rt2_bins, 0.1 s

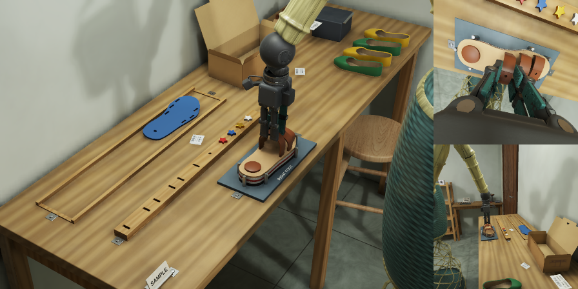R 538 -174 115, 0 -1 -100, -13 -99 1, 23. Base. Camera 41 1175 1080, 36 -73 -58, -90 -44 0

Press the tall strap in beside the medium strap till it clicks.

0 128 128 128 128 128 128 224 128 128 128
